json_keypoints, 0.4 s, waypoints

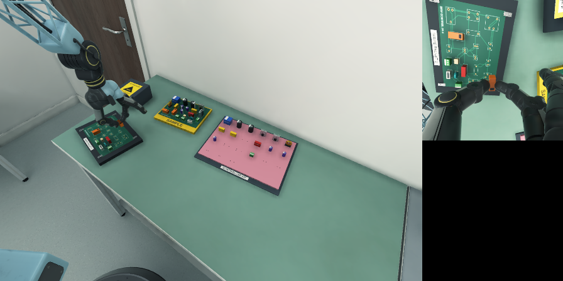R 682 -1 95, 8 -6 -100, 77 -63 10, 8, tips 0 -17 175, 30 95 176, 0 14 177, -30 97 176. Camera 96 -399 674, 66 4 -75, 7 -100 1
{"arm": {"points": [672.4, 6.2, 214.6, 670.8, 7.9, 93.8, 692.3, -9.6, 96.5], "thumb": [0.0, -17.1, 175.2], "index": [30.3, 94.6, 176.1], "middle": [0.0, 14.0, 177.4], "ring": [-30.3, 97.2, 175.6]}}

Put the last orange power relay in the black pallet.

{"arm": {"points": [681.7, 130.3, 199.0, 683.2, 129.6, 78.6, 698.6, 117.0, 80.5], "thumb": [0.0, -11.9, 172.8], "index": [30.3, 94.3, 176.3], "middle": [0.0, 4.9, 173.5], "ring": [-30.3, 97.1, 175.7]}}
